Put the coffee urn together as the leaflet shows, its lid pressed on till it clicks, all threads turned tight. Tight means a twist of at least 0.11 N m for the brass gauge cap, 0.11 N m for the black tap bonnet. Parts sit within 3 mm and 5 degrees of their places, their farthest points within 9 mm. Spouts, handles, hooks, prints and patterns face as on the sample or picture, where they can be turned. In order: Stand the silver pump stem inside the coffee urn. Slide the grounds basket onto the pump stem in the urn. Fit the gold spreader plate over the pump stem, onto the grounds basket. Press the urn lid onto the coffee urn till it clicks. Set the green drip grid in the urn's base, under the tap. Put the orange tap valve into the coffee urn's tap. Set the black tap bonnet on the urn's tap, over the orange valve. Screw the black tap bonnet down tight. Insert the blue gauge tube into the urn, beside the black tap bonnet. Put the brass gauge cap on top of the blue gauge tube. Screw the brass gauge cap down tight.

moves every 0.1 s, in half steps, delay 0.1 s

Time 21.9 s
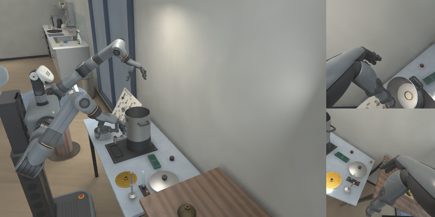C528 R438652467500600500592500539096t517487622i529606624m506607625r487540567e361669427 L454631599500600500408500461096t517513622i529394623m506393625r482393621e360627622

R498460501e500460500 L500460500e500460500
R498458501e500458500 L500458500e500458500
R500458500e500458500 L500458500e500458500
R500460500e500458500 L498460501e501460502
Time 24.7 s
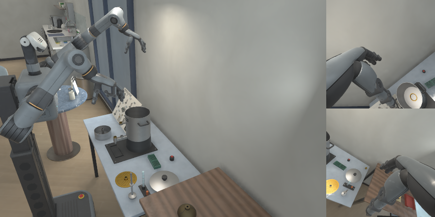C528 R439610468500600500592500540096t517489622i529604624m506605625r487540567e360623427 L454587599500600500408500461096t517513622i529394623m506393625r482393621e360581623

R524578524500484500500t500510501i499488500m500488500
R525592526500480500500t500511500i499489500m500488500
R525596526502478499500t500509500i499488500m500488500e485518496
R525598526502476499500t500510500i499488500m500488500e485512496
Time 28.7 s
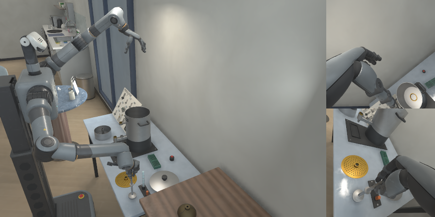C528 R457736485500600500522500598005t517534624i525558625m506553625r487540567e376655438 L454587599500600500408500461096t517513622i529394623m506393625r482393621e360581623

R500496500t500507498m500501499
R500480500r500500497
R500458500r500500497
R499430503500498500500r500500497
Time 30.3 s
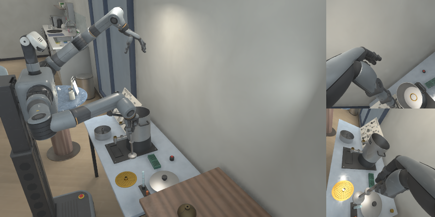C528 R456670506500600500511500599003t516536624i524557625m506554624r487541560e380625435 L454586599500600500408500461096t517513622i529394623m506393625r482393621e360580623

R497418573501494502500e551510532
R498420580501492502500e556518538
R497426587502492499500
R497434593501492497500
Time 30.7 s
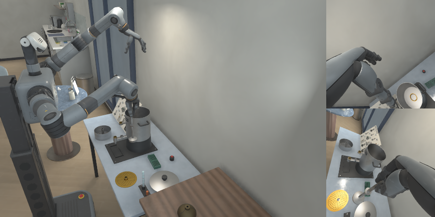C528 R456653522499600500506500600003t516536624i524557625m506554624r487541560e390626441 L454586599500600500408500461096t517513622i529394623m506393625r482393621e360581622

R497440597500492500500
R497448602500492500500
R496458605502494499500
R495470607502494499500
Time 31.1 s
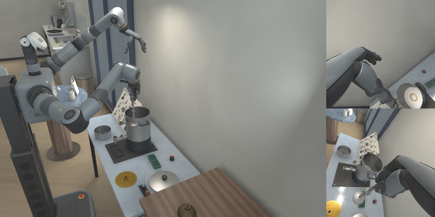C528 R455641543500600499500501600003t516536624i524557625m506554624r487541560e405630455 L454586599500600500408500461096t517513622i529394623m506393625r482393621e360581623

R496480609502492499500
R494494610501492497500
R494506610501494497500
R496520609502494499500e527498580
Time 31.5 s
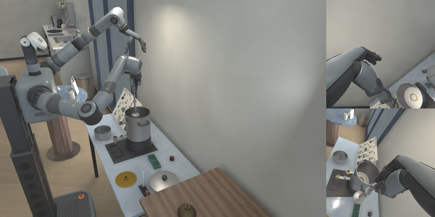C528 R455638569500600499494501600003t516536624i524557625m506554624r487541560e417630478 L454586599500600500408500461096t517513622i529394623m506393625r482393621e360581623

R497532606502492499500 Le499498503
R498544599502494499500
R497554593502494499500
R497570587502494499500
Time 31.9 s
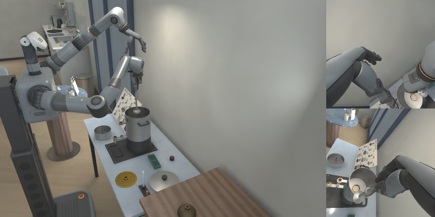C528 R454645588499600499490501599003t516536624i524557625m506554624r487541560e420630491 L454586599500600500408500461096t517513622i529394623m506393625r482393621e360580623

R498578580502494499500
R499588568502494499500t503506498
R500594559502494499500
R500602548502496499500
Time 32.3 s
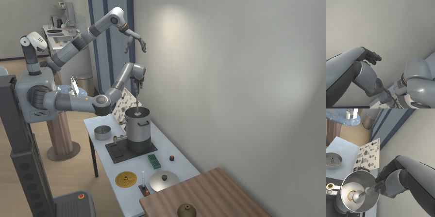C528 R454662605500600499485501599003t516536624i524557625m506554624r487541560e420636505 L454587599500600500408500461096t517513622i529394623m506393625r482393621e360580623

R499606538502496499500
R500606524502496499500
R501602513
R500588504502498499500
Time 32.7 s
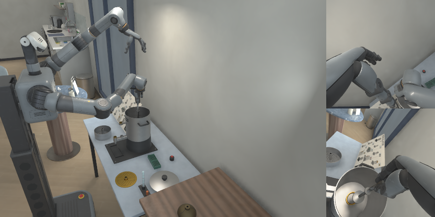C528 R453687613500600499482501598003t517536624i524557626m506554624r487541560e417647513 L454587599500600500408500461096t517513622i529394623m506393625r482393621e360580623

R500572500
R499554498
R499540498
R500520500
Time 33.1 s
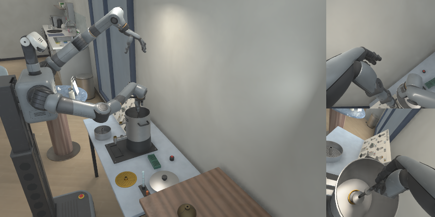C528 R453699613500600500481500598003t517536624i524557626m506554624r487541560e415651514 L454587599500600500408500461096t517513622i529394623m506393625r482393621e360580623

R500506500
hold
hold
R499508498503500501500
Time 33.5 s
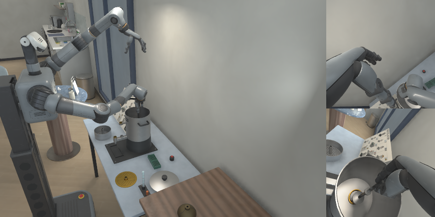C528 R454701613500600500481500598003t517536624i524557626m506554624r487541560e415653514 L454587599500600500408500461096t517513622i529394623m506393625r482393621e360580623

R499516498506500504500
R499518498506500504500
R499516498506502504500
R497516499t501506498
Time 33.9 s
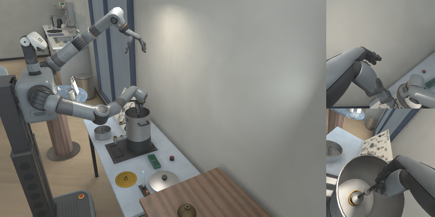C528 R453704613498600503481496598003t517536624i524557626m506554624r487541560e414654513 L454587599500600500408500461096t517513622i529394623m506393625r482393621e360580623

R498514501
R500512500
R500514500
R498514501
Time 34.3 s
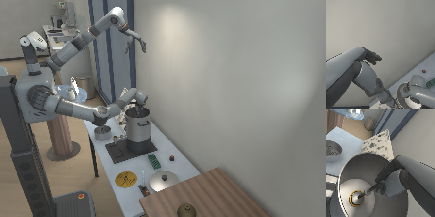C528 R453707613497600505482495598003t516536623i524557626m506554624r487541560e413656513 L454586599500600500408500461096t517513622i529394623m506393625r482393621e360580623

R498512501e501498502
R499508498
hold
hold
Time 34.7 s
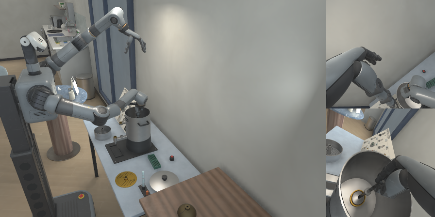C528 R453709613497600505482495598003t516536623i524557625m506554624r487541560e413656514 L454586599500600500408500461096t517513622i529394623m506393625r482393621e360580623

hold
Rt501504499i500496499
R501502502t500501500i500499500
Rt500499500i500501500m500501500
R500500500t500499500i500501500m500502500
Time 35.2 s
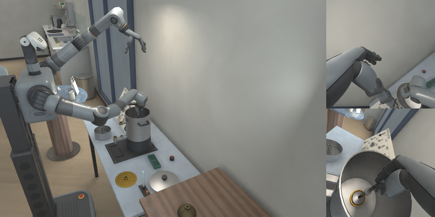C528 R453709613497600505482495598003t516536623i524557626m506554624r487541560e413656514 L454586599500600500408500461096t517513622i529394623m506393625r482393621e360580623

Rt500498500i500502500m500503500
Rt500497500i500502500m500503500
R500500500t500494500i501507499m500506500r500500501
Rt501493500i501508499m500509501r500499504
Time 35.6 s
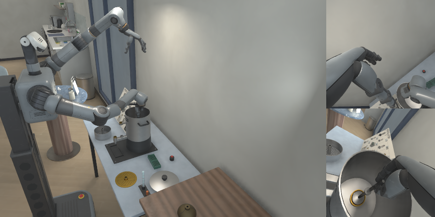C528 R453709613497600504482495598009t516533624i525560626m506557623r487541560e413656514 L454587599500600500408500461096t517513622i529394623m506393625r482393621e360580623

Rt501496500r500499505
Ri500502500r500499505
R500494500m500502500r500500503
R500480500
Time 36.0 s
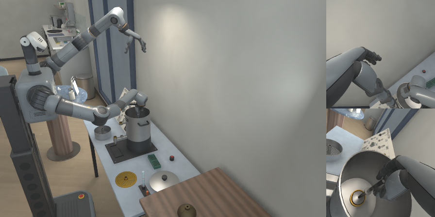C528 R453709613497600505482495598022t517528624i525567625m506565624r487540565e413656514 L454586599500600500408500461096t517513622i529394623m506393625r482393621e360580623

R500464500
R500450500
R500448500
R502460499
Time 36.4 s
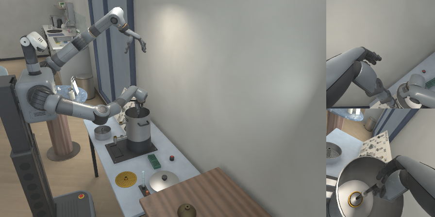C528 R453701613497600505482495598022t517528624i525566625m506566624r487540566e414654513 L454586599500600500408500461096t517513622i529394623m506393625r482393621e360580623

R500476500
R500488500
hold
hold
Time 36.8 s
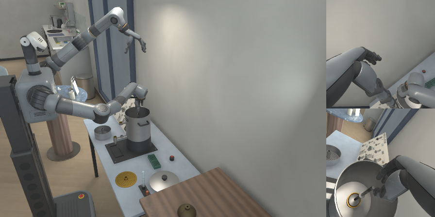C528 R453696613497600505482495598022t517528624i525566625m506566624r487540566e415652512 L454587599500600500408500461096t517513622i529394623m506393625r482393621e360580623

hold
B507500500
B521500500
B534500499
B540500499
